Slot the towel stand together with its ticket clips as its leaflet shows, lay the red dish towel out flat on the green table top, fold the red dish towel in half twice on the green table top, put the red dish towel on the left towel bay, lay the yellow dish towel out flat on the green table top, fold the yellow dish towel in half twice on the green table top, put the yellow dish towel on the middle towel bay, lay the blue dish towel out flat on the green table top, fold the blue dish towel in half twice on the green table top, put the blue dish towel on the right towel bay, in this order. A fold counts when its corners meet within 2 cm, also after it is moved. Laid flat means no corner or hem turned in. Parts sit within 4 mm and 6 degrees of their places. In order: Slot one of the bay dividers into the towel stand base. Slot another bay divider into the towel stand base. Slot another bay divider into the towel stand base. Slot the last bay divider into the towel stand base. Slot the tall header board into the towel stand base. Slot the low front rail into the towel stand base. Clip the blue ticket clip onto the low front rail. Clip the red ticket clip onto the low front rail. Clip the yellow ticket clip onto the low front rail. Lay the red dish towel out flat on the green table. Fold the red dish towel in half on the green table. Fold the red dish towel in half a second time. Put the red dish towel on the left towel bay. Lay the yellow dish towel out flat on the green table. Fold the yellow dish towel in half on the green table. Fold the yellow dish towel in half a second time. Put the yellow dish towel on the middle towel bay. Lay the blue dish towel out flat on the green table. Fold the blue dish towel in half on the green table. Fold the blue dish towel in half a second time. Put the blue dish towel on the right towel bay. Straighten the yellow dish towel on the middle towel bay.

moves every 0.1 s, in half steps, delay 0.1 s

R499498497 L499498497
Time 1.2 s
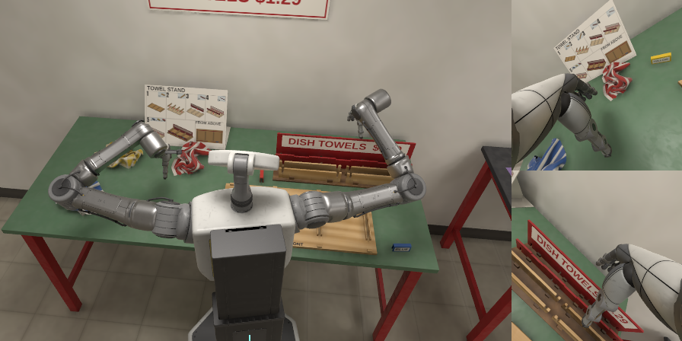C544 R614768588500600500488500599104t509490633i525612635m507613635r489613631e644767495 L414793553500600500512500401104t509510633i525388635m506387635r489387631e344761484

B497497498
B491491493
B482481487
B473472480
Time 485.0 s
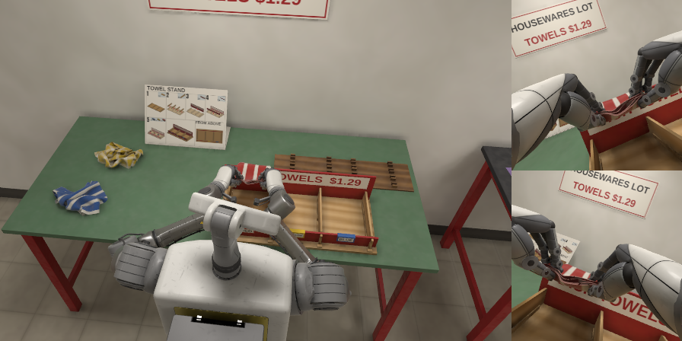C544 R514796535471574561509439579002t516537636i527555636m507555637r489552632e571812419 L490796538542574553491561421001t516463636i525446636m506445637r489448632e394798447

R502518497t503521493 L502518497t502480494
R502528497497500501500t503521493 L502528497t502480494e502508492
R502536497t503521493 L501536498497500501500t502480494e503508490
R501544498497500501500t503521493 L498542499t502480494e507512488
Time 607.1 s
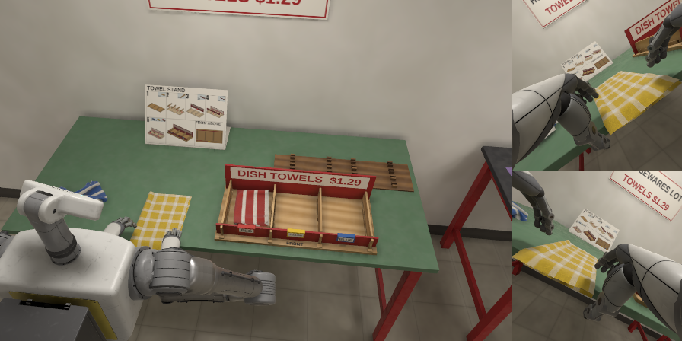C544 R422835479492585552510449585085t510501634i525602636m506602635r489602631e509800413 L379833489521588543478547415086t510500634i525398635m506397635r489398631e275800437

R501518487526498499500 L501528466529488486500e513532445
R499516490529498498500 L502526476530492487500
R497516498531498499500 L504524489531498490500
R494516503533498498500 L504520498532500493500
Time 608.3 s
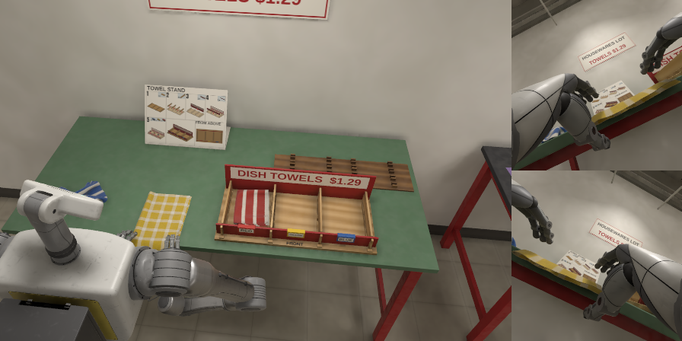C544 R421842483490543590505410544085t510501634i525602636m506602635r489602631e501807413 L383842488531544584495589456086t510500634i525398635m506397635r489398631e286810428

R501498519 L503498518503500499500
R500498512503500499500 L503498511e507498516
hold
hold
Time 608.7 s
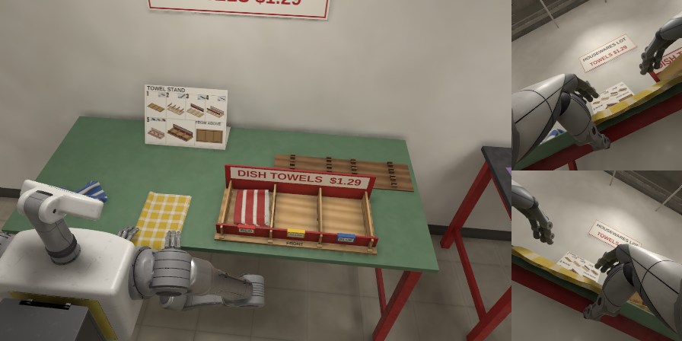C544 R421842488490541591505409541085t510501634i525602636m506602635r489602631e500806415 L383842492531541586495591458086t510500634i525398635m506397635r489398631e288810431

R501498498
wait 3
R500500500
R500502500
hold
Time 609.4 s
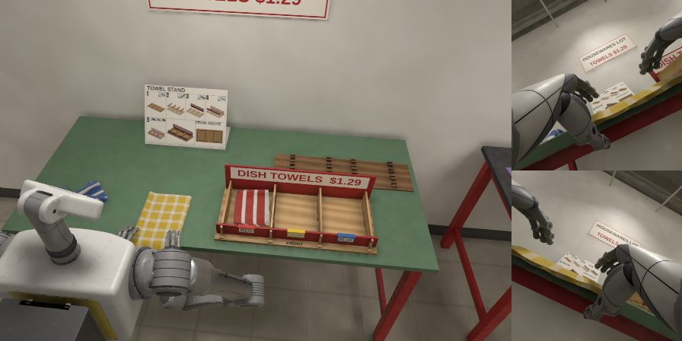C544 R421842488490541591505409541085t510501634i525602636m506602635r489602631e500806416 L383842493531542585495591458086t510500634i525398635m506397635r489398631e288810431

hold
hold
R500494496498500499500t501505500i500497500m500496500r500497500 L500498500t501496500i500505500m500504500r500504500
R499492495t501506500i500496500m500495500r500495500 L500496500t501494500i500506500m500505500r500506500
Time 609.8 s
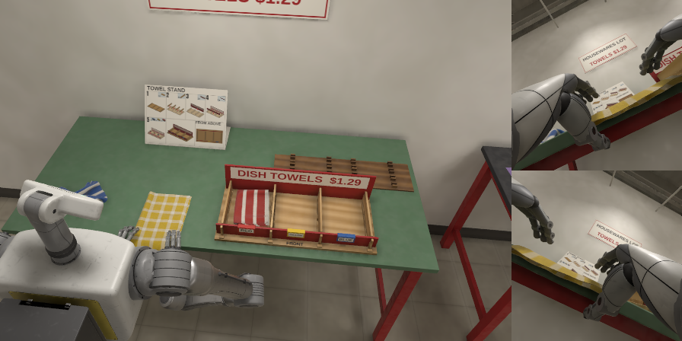C544 R421843489490541591505409541085t510501634i525602636m506602635r489602631e500806416 L383842493531542585495591458086t510500634i525398635m506397635r489398631e288810431

R499494495t501506500i500496500m500495500r500495500 L501496498i500506500m500505500
R500496496t501506500i500496500m500495500r500495500 Lt501495500i500506500m500505500r500505500
R500496496t501506500i500496500m500495500r500495500 L500498496t501495500i500506500m500505500r500505500
Ri500496500m500495500r500495500 L500496496t501495500i500506500m500505500r500505500
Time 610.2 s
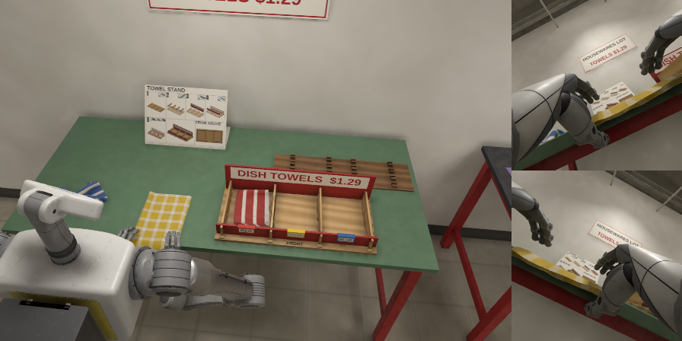C544 R421842488490541590505409542072t512508634i525597636m506595635r489595631e501806415 L384842493531542586495591458072t511493634i525406635m506404635r489405631e288810431

R499498497t501505500i500496500m500495500r500495500 L500496496t501495500i500506500m500505500r500505500
R499496497t501505500i500496500m500495500r500495500 Lt501495500i500505500m500505500r500505500
R498496496i500496500m500495500r500495500 L498498496t501495500i500505500m500505500r500505500
Rt501504501i500496500m500495500r500495500 L498496496t501496500i500505500m500505500r500505500
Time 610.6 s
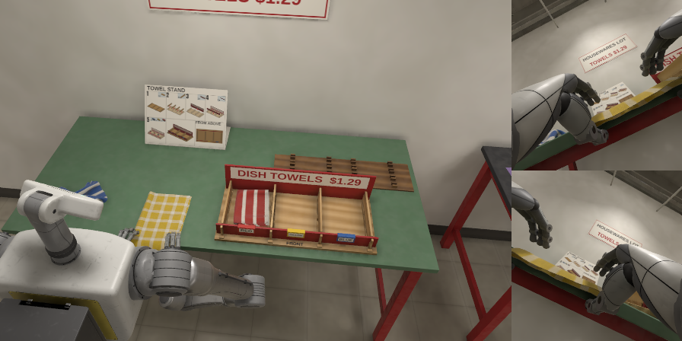C544 R421841487490541590505409542060t513515634i525592636m506589635r489589631e501806415 L384841492531542585495591458059t512487634i525413635m506410635r489411631e288810431

R500498496t500503501i500495500m500495500r500495500 L500496496t501496500i500505500m500505500r500505500
R500496496t501503500i500495500m500495500r500495500 Lt501496500i500505500m500505500r500505500
Rt501504500i500495500m500495500r500495500 L500498496t501496500i500504500m500505500r500505500
R499496497i500495500m500495500r500495500 Lt501496500i500504500m500505500r500505500
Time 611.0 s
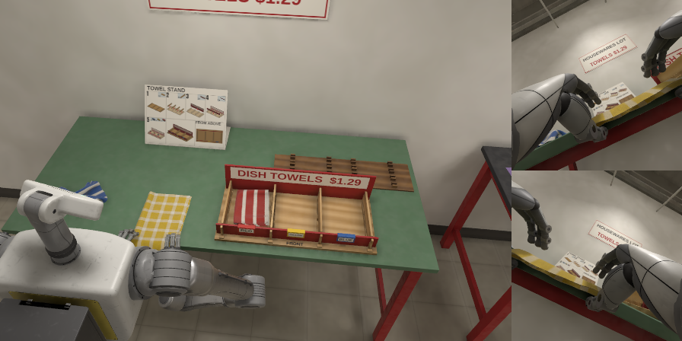C544 R421841487490541590505409542050t513518634i525586636m506583635r489583631e501806415 L384841492531542585495591458048t513482634i525419635m506416635r489417631e287810431

R500498496t501503500i500495500m500495500r500495500 L498496496t501496500i500504500m500505500r500505500
R499498495t501504500i500495500m500495500r500495500 Li500504500m500505500r500505500
Ri500494500m500495500r500495500 L499498497t500497500i500504500m500505500r500505500
R499496497t501504500i500494500m500495500r500495500 L500498496t500497500i500504500m500505500r500505500
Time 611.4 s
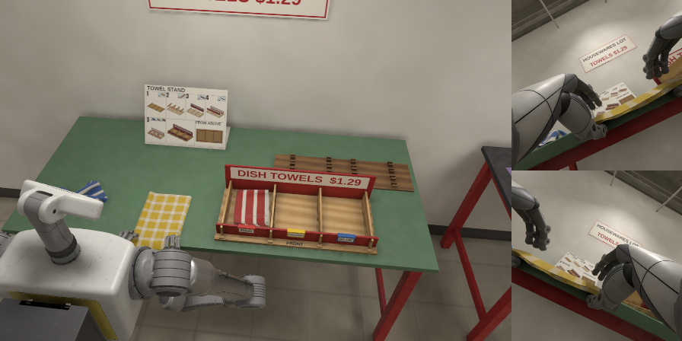C544 R421841486490541590505409542040t514523634i525580636m506577635r489577631e501806414 L383841491531542585495591458039t514478634i525424635m506422635r489423631e287810430

R499496497t501504500i500494500m500495500r500495500 Lt500497500i500504500m500505500r500505500
R500496496t501504500i500494500m500495500r500495500 L500496496t500497500i500504500m500505500r500505500
Rt501504500i500494500m500495500r500495500 Lt500497500i500504500m500505500r500505500
R499498497t501504500i500494500m500495500r500495500 L498498496t500497500i500504500m500505500r500505500
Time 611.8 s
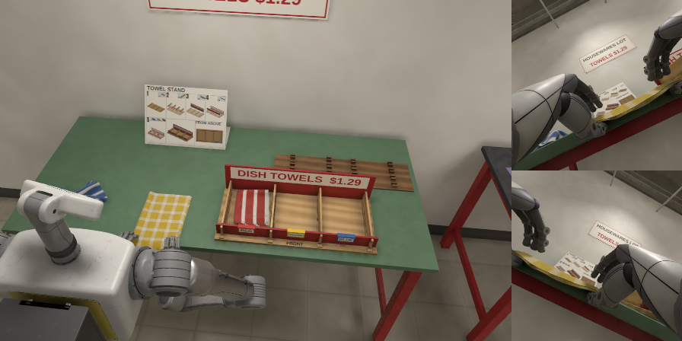C544 R421840486490541590505409542028t515527634i525572636m506571635r489571631e501806414 L383840491531542585495591458030t514475634i525429635m506429635r489429631e287810430

R499496497t501504500i500494500m500495500r500495500 L498498496t501497500i500504500m500505500r500505500
R500496496t501504500i500494500m500495500r500495500 L500496496t501497500i500504500m500505500r500505500
R500498496t501504500i500494500m500495500r500495500 L500496496t501496500i500504500m500505500r500505500
R499498497t501504500i500494500m500495500r500495500 Li500504500m500505500r500505500
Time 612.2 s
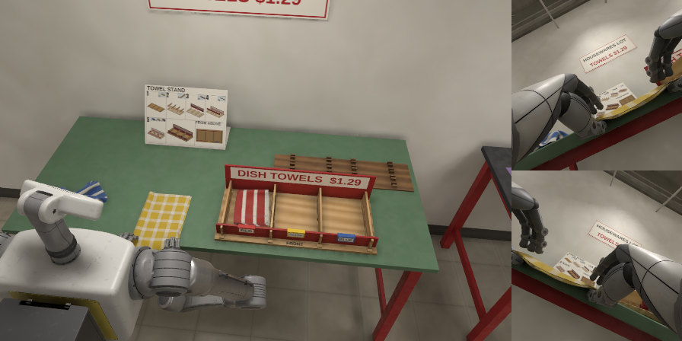C544 R421840485490541590505409542017t515532634i525565636m506565635r489565631e502806414 L383840490531542585495591458021t515472634i525434635m506435635r489436631e287810430

R499496497t501504500i500494500m500495500r500495500 L499498497t501496501i500504500m500505500r500505500
R499496497t501504500i500494499m500495500r500495500 L499498497t501496501i500505500m500505500r500505500
R499498497t501504500i500493499m500495500r500495500 Lt501496500i500505500m500505500r500505500
Rt501504500i500494499m500495500r500495500 L499498497t501494500i500505500m500505500r500505500
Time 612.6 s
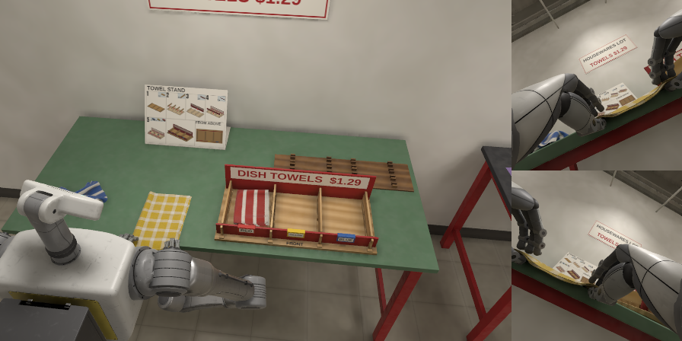C544 R421840485490541590505409542006t516536634i525558635m506558635r489558632e502806414 L383840490531542585495591458011t516467635i525439635m506441635r489442631e287810430

Rt501504500m500495500r500494500 Lt501494500i500505500m500505500r500505500
Rt501504500i500496499m500495499 Li500505500m500505500r500505500
Rt501505500m500495499 Lt501495500i500505500m500505500
Rt501507500 Lt501494500i500505499
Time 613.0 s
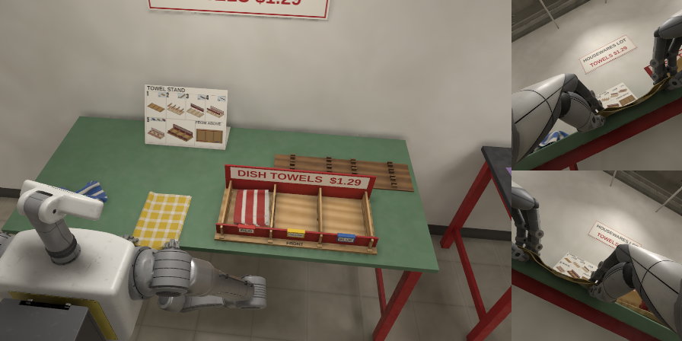C544 R421840485490541591505409542000t516538635i526554635m506555636r489552632e502806414 L383840490531542585495591458001t516462635i525444636m506446636r489448631e286810430

Rt501508498i498497499m500496498 Lt501492500
Rt502516495i497492498m500493497 Lt501493498i499503499m500504498
Rt503522492i496488496m500491496 Lt502485495i498507497m500506496
Rt502521492 Lt503478492i497511495m499508495
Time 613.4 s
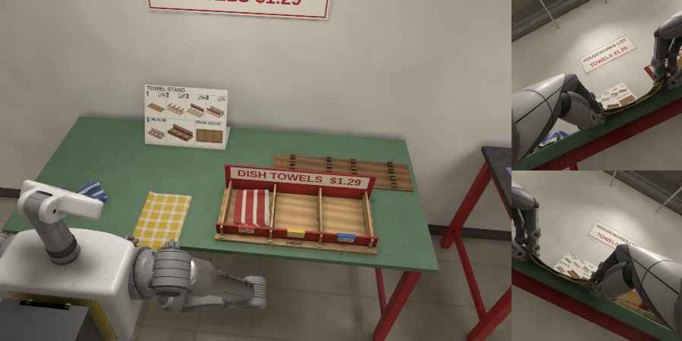C544 R421840485490541591505409542000t516539635i525554636m507555637r489552632e502806414 L383840490531542586495591458000t516462636i525446636m507446637r489448632e286810430

Rt502522492 Lt503476491i497511495m499508495
Rt502522492m498490495 Lt503476492m499509496
Rt502522492 Lt503476492
R501494498t502522492 L500494500t503476492
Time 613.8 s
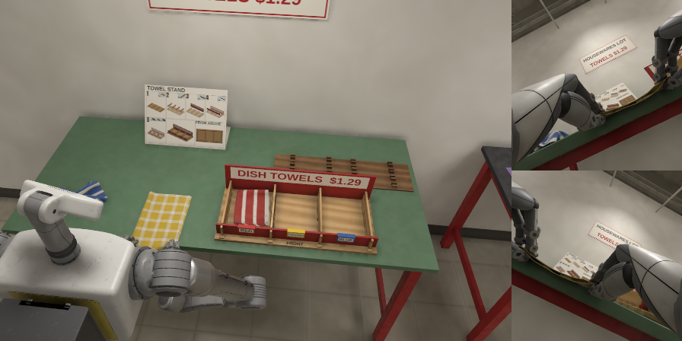C544 R421840485490541591505409542000t516539635i524553635m507555637r489552632e502806414 L383840490531542586495591458000t516463636i525449635m507445637r489449631e286810430

R500490500497500501500t502522492 L500488500t503476492
R500480504495500501500t502521493 L500478504497502501500t503476492
R502470508495500501500t502521493e512486511 L501470510495502501500t503476492
R504462516489502503500t502521493e519482515 L502462520490500501500t503475491
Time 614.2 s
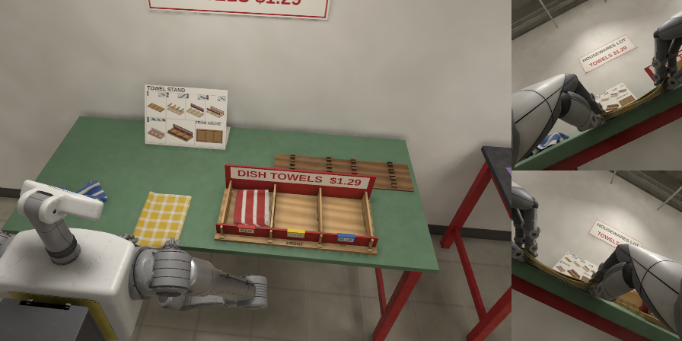C544 R421837486490544589505411544000t517539635i524553635m506554637r489552632e503805414 L383837490531543585494590456000t516463636i524449634m507447637r489449631e285809430

R504458525482502503500t502521493m500492496 L504456525483500502500t502481494i498506497m499506496
R505454535477500503500t502521493 L504452532477500503500t502485496i499504499m500505497
R507452541473500503500t502521493 L506452538472500505500t502485496e491480525
R506458542469500505500t502521493 L506456542469500505500t502484496i499505498e496480532
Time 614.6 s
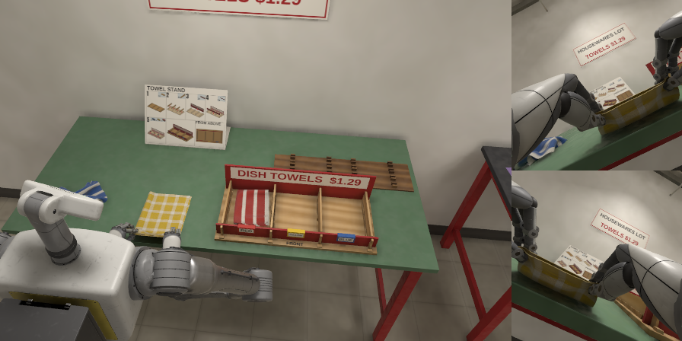C544 R422828492489556582507418557000t517540635i524554635m506554637r489552632e507801417 L384828497531555577493582444000t516463636i524449635m507447636r489449631e282806433

R507462543469500505500t502521492 L506462545468500504500t502483495i499506498m499505498e501482535
R507466543468500504500t502521492 L506466545468500504500t502481494i498507497m499506497e507484541
R506468545468500504500t502521492 L507468543468500504500t502480494i498508497e510480547
R506472545468500504500t502521492 L507472543468498504500t503479493i497510496m499507496e513476554
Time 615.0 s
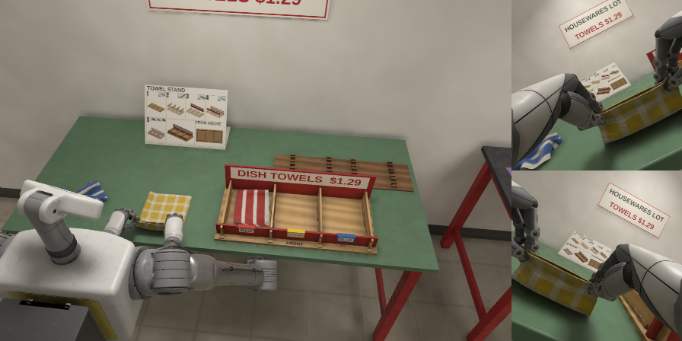C544 R423822500488572568509432573000t517540635i524554636m506554637r489552632e511794424 L385822505529572564491568427000t516461636i525448635m507447636r489449631e282802440

R506476545468500504500t502520493 L506474545469498505500t503477492i497511495
R508480546468500504500t502520493e505456551 L506480545469500505500t503478492
R508486546468500504500t502520493e504452553 L506486545468500504500t503478492
R506492545468500504500t502520493e501452551 L506492545468500504500t502479492
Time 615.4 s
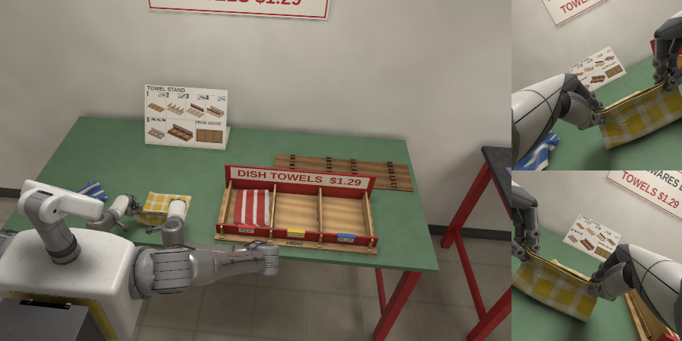C544 R425818511485587546511455589000t517540635i524554636m506554637r489552632e512786433 L387818516526587542489546412000t517460635i527447635m506447636r489449631e284796452

R506496545468500504500t502520493 L505496547467500506500t502479492
R507498548468500504500t502520493 L505500547467500506500t502479492
R509502549468500504500t502520493 L507500548468500504500t502479492
R509506549468500504500t502520493 L507506548468498504500t502479493
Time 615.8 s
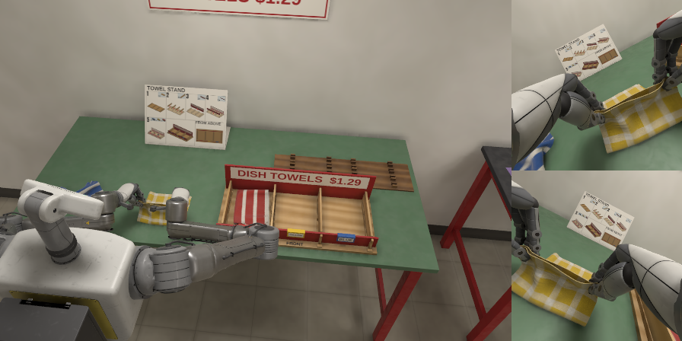C544 R426818521482595523512478597000t517540635i524554636m506554637r489552632e512777444 L388818525523595519488522403000t517459635i527447635m506447636r489449631e288788464

R507512548468500504500t502520493 L507510548468498504500t502479493e529456551
R507516548468502504500t502520493 L506516550468500504500t502479492
R507520548468502504500t502520493e474460550 L505520551468500504500t502479492
R507524548468500503500t502520493 L507524548469500505500t502479492
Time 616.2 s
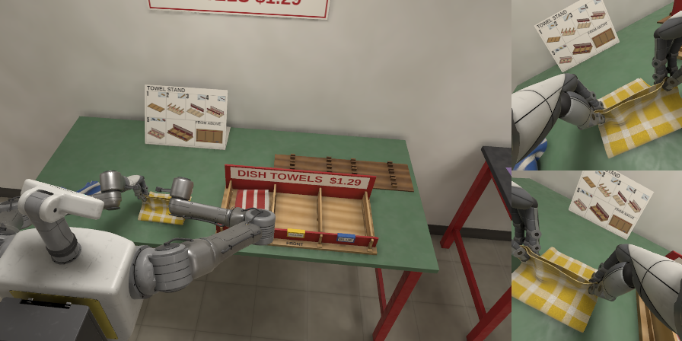C544 R427822531479598499513503599000t517540635i524554636m506554637r489552632e509768453 L389822536520598495488497401000t517459635i527447635m506447636r489449631e293779474

R508524546471500502500t502520493 L505524544472500505500t502479492
R506522538477500503500t502520493i498488495 L504520537477500503500t502479492
R505518531482500503500t502520493 L504516532482500503500t502479492
R503518527485500503500t502520493 L505518528485500503500t502479492
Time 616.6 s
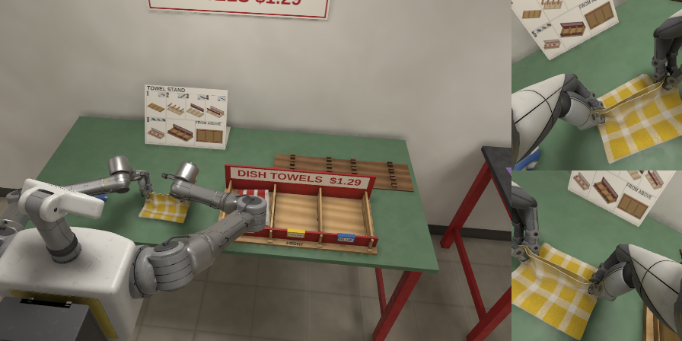C544 R428827539477595481512522597000t517540635i524554636m506554637r489552632e502762462 L390827544518596477488479403000t517459635i527447635m506447636r489449631e302773482

R503516527486500501500t502520493 L504518525486498501500t502479492
R503518523487500502500t502520493 L502516524487498502500t502479492
R504516521490500501500t502520493 L501516522489500503500t502482494i496510496
R503512515493502500500t502520493 L503510515493500500500t502484494i496509496m500506497
